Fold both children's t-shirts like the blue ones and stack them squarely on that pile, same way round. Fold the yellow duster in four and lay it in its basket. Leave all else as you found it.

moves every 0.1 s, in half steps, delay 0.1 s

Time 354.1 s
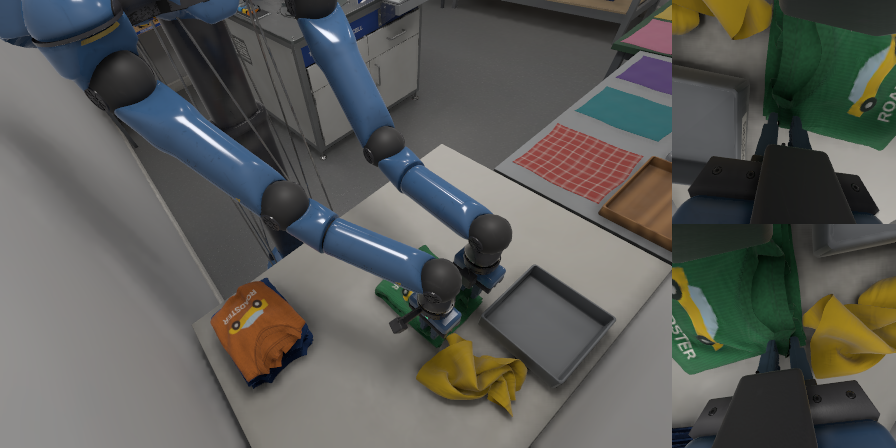C551 R521692315501600498562498422019e452615353 L548692337501600500438501578019e504630405

R522496475486500488500 L522496475486500488500
R521492477488500489500 L521494477486500488500
R514482482488500489500 L514482482488500489500
R507468490489500490503 L507468490489500490503
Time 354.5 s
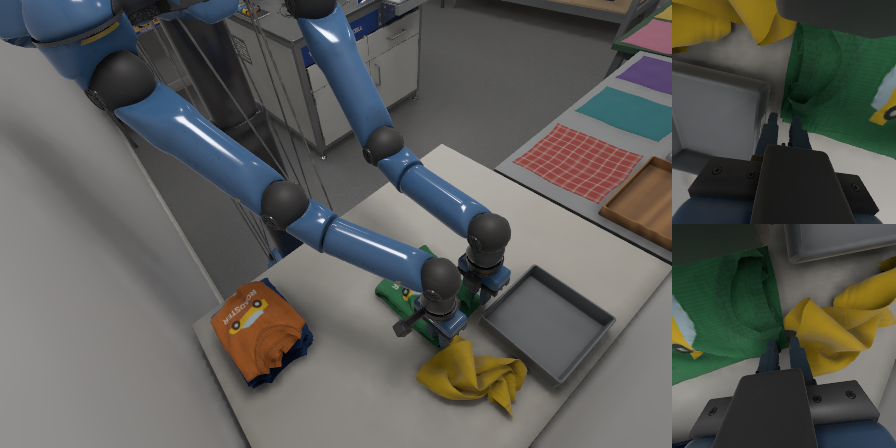C551 R525691310508599489561486422019e451616354 L552691332509599489439514578019e504631406

R500454500490500493500 L498452499490500493500
R495448506492500494500 L495448506494500495500
R495468506 L495468506496500498500
L499490502498500499500
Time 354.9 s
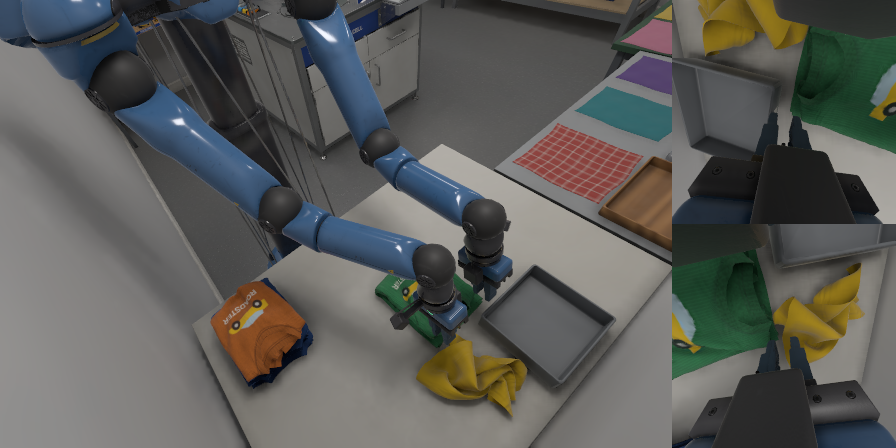C551 R526682309515597481560476424022e446623357 L553682331515597482440523576019e502634409

R501500498
hold
hold
L497498501
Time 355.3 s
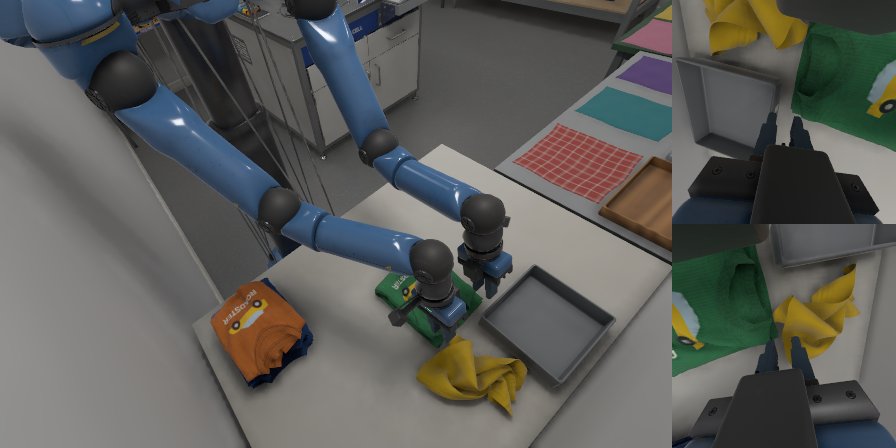C551 R525681309515597481560476424022e446624358 L553681331515597482440524576022e501634409

hold
hold
hold
B499500500
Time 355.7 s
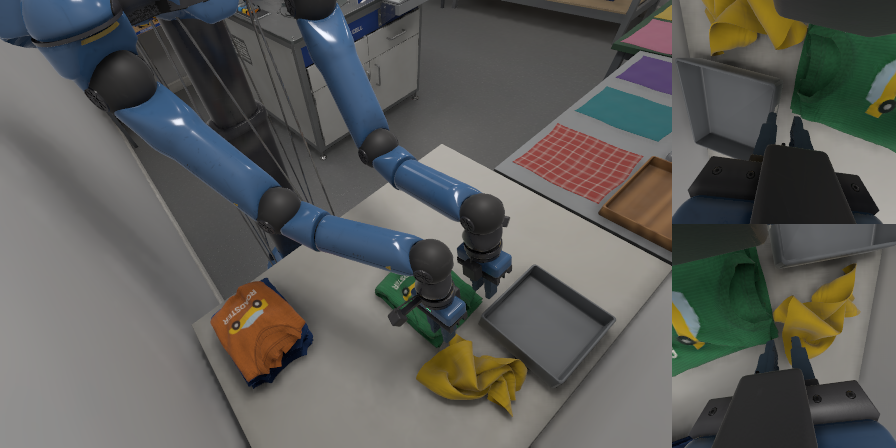C551 R525681309515597481560476424022e446624358 L552681332515597482440524576022e501634409

B492499500
B478498500
B462498499
B451497499
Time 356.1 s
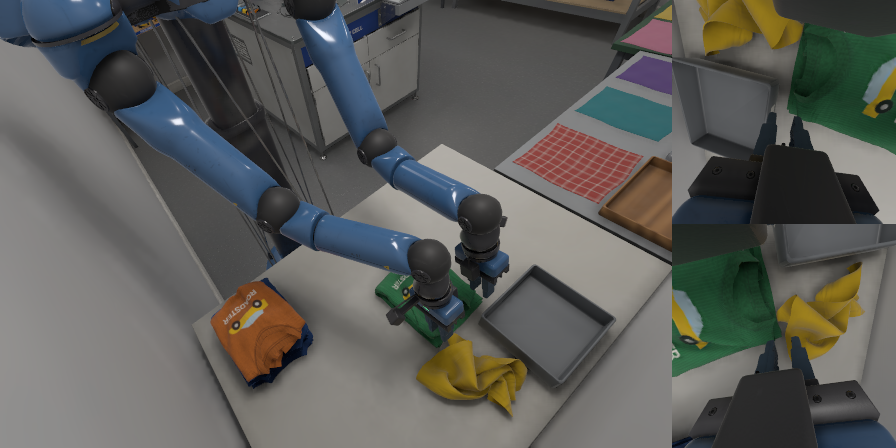C551 R523682311514597482560477424022e443624361 L550682334515597482440523576022e498634412

B446496499
B447496499
B452497499
B464498500
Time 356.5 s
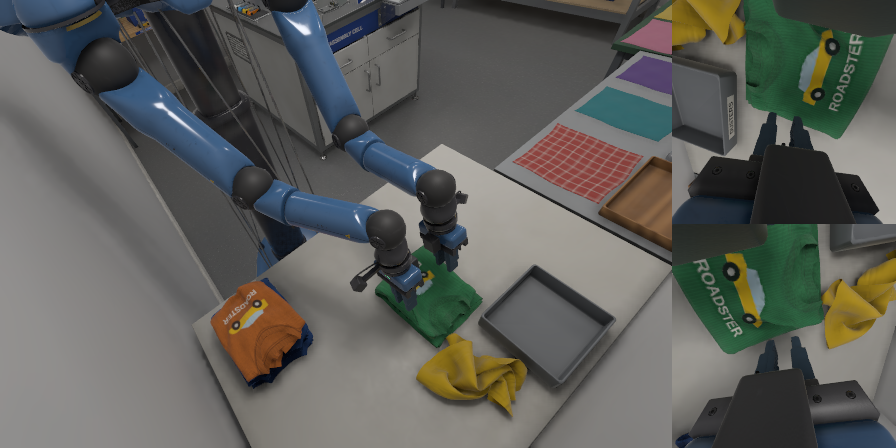C551 R506680330515597481560476424022e427624378 L533680352515597481440524576022e483634429

B478499500
hold
hold
hold
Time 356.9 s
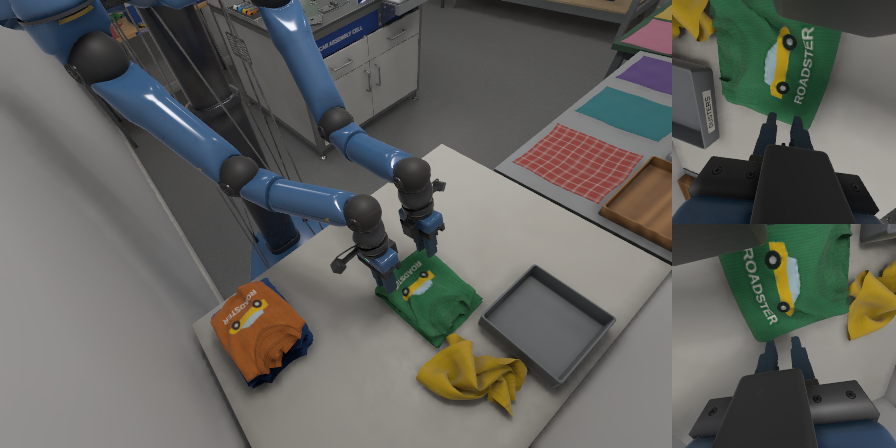C551 R498680338515597481560475424022e420624386 L525680360516597481440524576022e475634438

R501502498
hold
hold
hold
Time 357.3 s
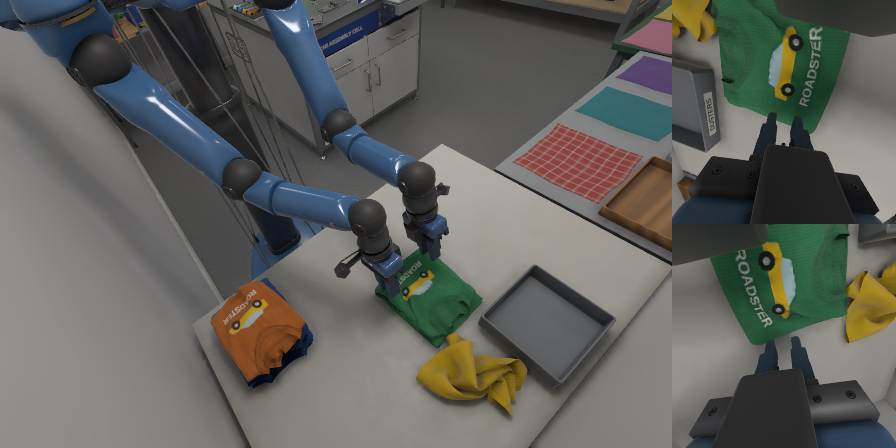C551 R500681336515597481560476424022e420624386 L527681359515597482440524576022e476634437

hold
hold
hold
R497504505500500500504 L496504507500500500504
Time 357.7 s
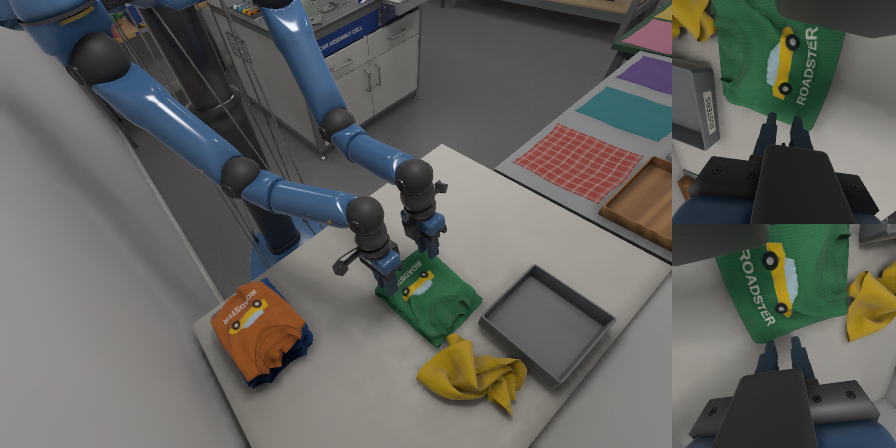C551 R499681337515597481560476424022e420624386 L526681359515597482440524576022e476634438

R493506514502500501513 L492506516500500500513
R491510522 L488510523502500501500
R489516526502500501521 L486514527503500504519
R489518526 L486518527
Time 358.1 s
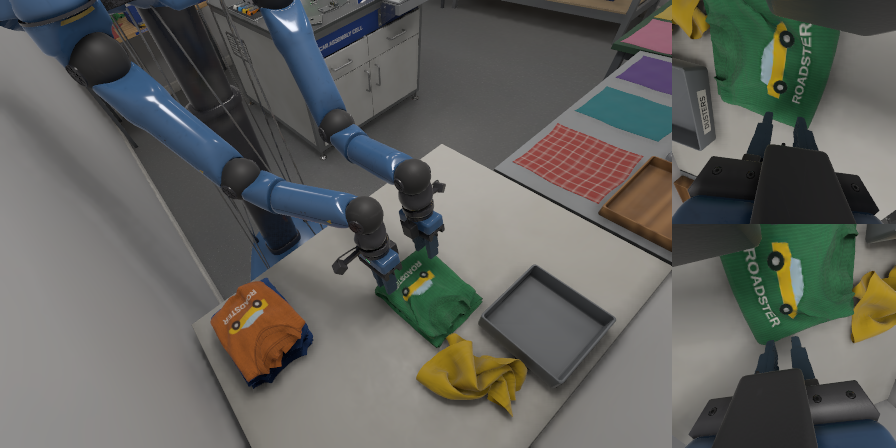C551 R498682340514597482560477423027e419625387 L525682362515597482440523577035e474636440

R492516525504500502506 L487516525502500501505
R491514522 L488514523502500501500
R493510517 L492510516
L494504508
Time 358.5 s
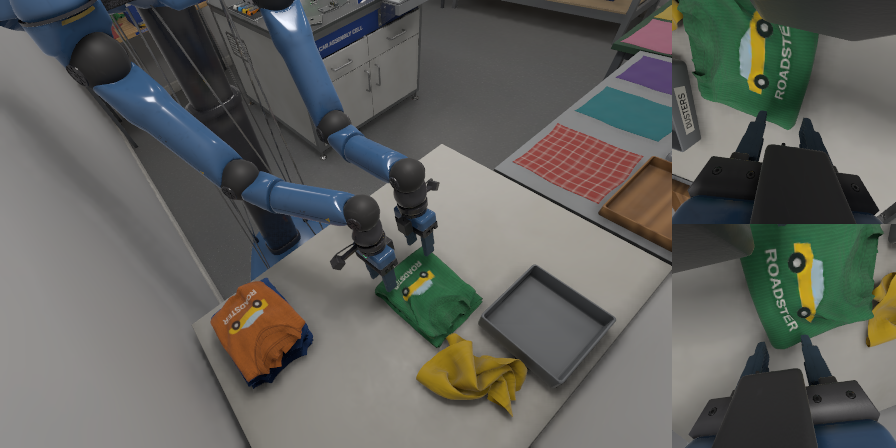C551 R496686345513598484560479423048e417629390 L522686368513598484440521577048e472639444

hold
L500500500
hold
R498504499 L500504500
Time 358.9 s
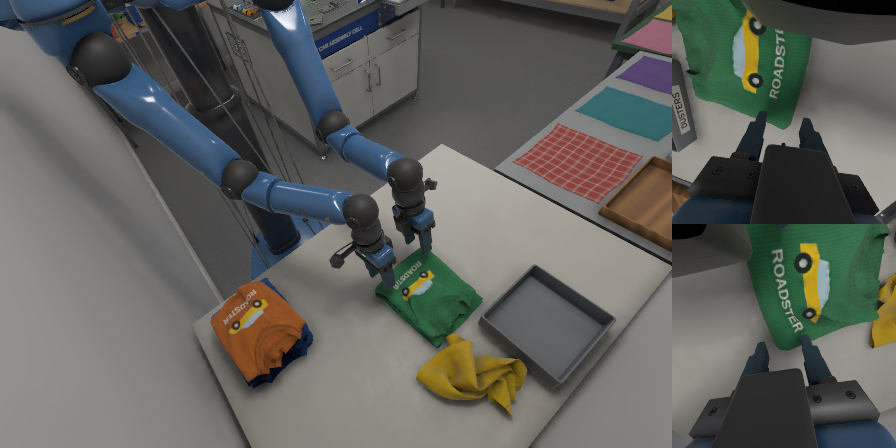C551 R496687346513598484560479423048e416629391 L522687369513598484440521577048e471640445

R497520501 L499522502
R498538504 L499542502
R499544502 L500550500
R499536502 L500546500
